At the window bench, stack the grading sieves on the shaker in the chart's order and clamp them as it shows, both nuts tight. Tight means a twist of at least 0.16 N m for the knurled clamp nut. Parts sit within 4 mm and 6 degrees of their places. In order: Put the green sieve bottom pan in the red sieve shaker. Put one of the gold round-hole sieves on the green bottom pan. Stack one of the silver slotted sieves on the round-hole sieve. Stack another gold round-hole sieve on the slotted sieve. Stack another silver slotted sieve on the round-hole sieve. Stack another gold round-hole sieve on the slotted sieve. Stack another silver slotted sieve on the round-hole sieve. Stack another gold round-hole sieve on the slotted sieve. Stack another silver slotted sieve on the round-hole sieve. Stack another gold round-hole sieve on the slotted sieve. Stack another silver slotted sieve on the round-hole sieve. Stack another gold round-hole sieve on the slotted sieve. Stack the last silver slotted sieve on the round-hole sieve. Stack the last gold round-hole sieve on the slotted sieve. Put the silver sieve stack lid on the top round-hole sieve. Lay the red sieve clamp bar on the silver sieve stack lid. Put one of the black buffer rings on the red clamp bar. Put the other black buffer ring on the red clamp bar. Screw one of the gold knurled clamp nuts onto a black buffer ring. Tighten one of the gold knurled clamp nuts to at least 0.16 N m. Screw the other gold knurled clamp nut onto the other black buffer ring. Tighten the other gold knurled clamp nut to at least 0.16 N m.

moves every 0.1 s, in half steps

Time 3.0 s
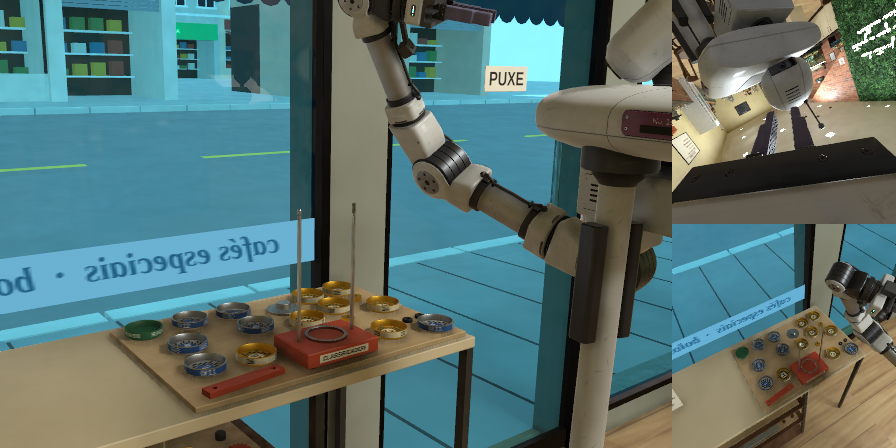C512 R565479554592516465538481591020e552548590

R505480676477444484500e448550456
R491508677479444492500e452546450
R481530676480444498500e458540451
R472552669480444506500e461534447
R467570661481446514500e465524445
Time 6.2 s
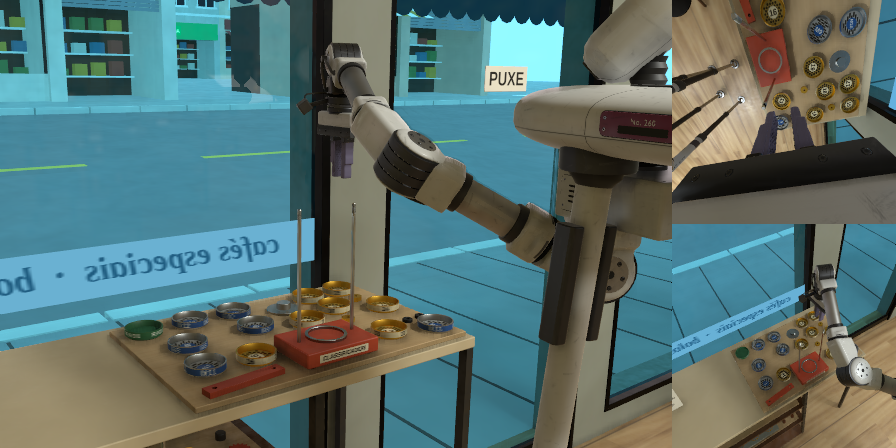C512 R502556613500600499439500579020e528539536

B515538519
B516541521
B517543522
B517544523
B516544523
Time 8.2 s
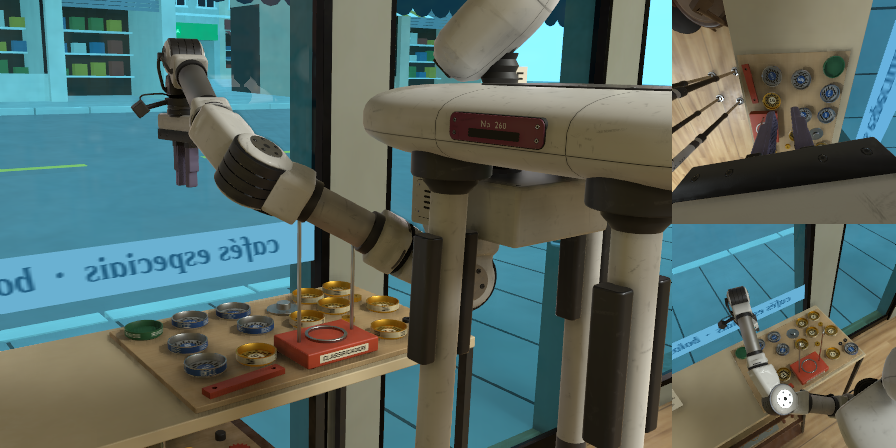C512 R431558581500600500427500568020e470539510

R467588535500508500500
R461600537500508500500
R461604539502508500500
R461604541502508500500
R459604542500508500500
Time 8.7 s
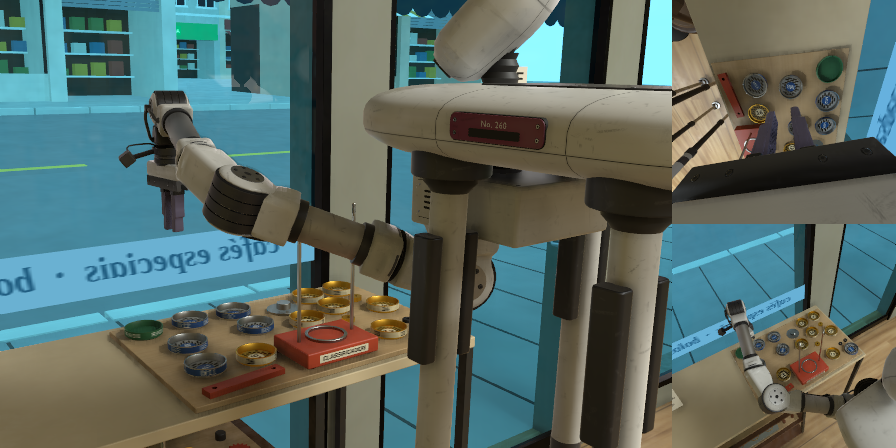C512 R422583591500600500432500573020e464552516

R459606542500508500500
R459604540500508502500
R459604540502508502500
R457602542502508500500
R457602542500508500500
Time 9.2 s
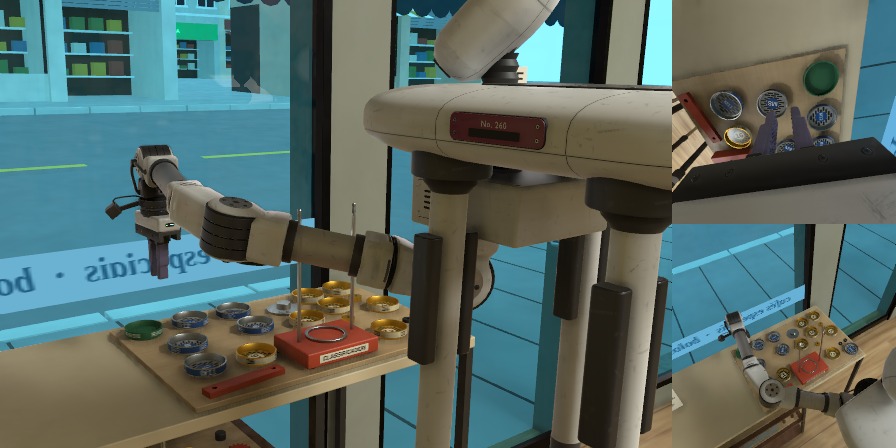C512 R411609601501600500437500578020e460565527

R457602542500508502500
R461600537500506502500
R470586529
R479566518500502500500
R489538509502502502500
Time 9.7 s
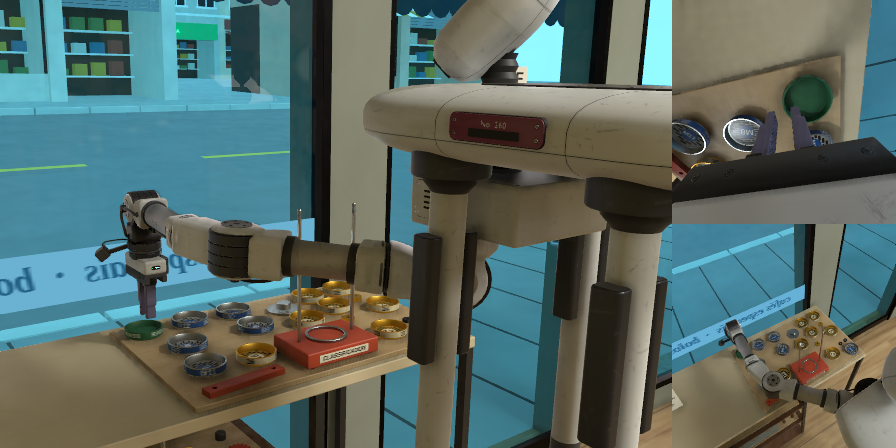C512 R403632609501600499441501581020e460577540

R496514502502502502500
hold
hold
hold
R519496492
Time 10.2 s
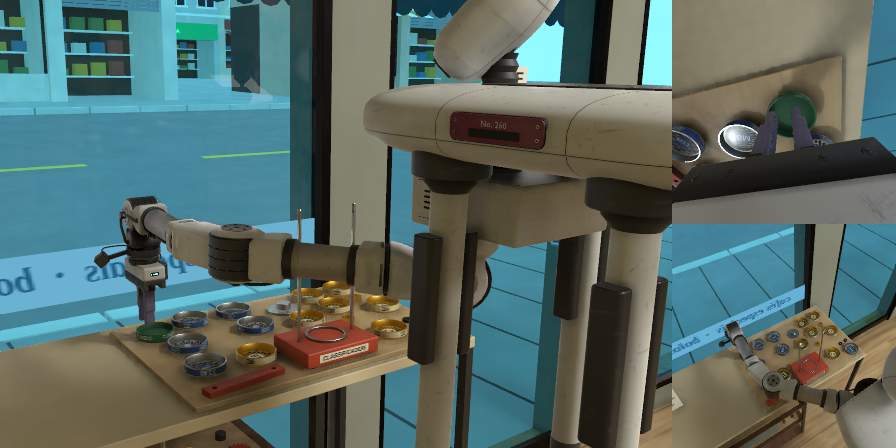C512 R402634610500600500442500581020e460578540

R535492485
R529494486
R512498495
hold
hold
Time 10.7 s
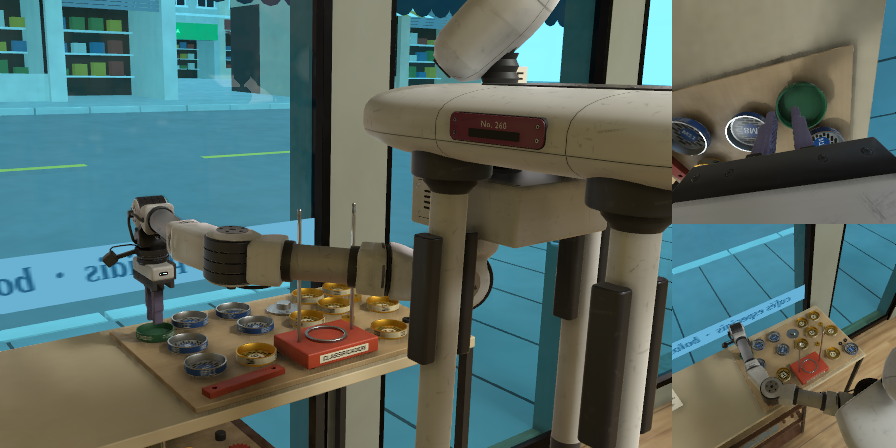C512 R407634608500600500442500581020e459577533

hold
hold
R512510495
R521520492
R519530492
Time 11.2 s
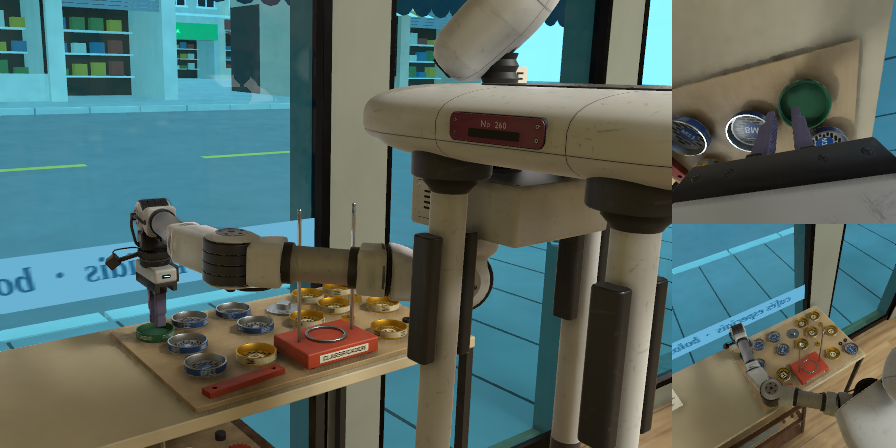C512 R410635607500600500442500581020e459578531

R510534497
R504534500
R502526500
R500514500
R500506500
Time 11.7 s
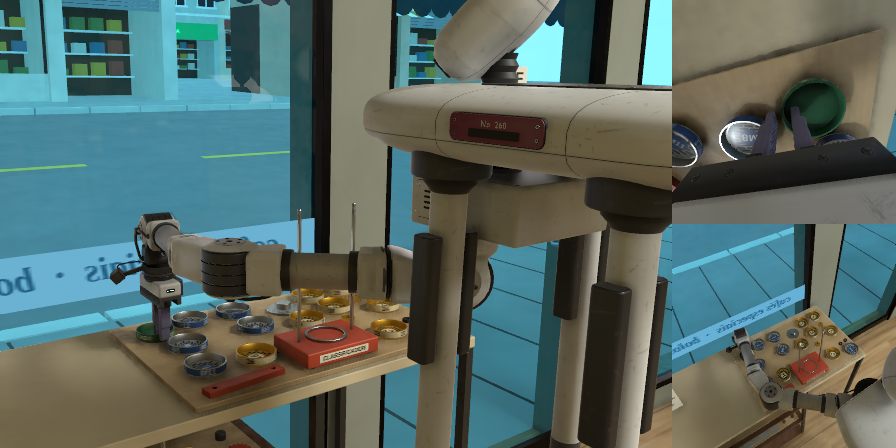C512 R411642606500600500442500581020e459582530

hold
R500500500500500500480
hold
hold
hold
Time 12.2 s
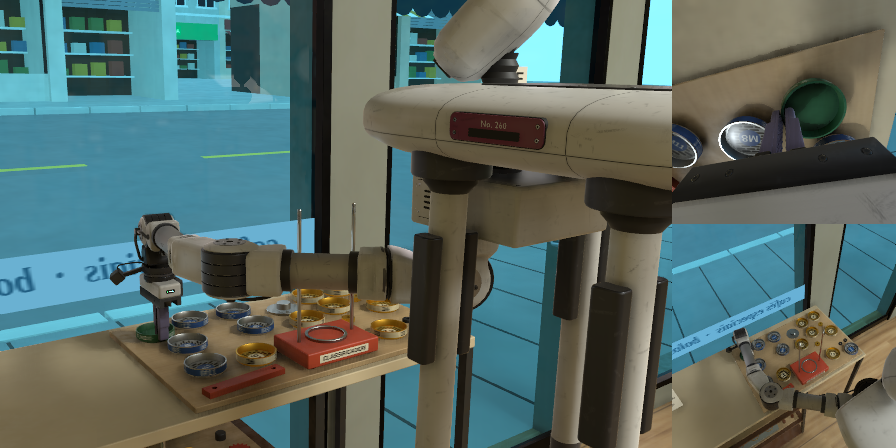C512 R411642606500600500442500581004e459582530

hold
hold
R500498500
R500488500
R500474500
R500456500
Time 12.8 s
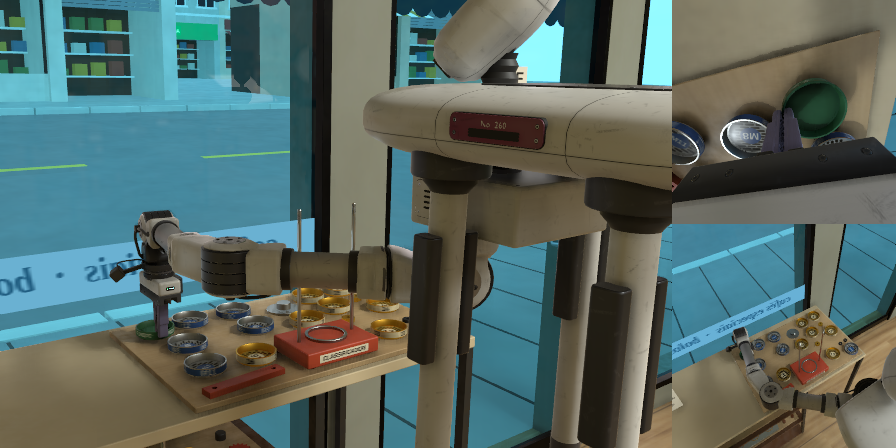C512 R411640606500600500442500581003e459580530

R500444500
R500458500
R500482500
hold
hold
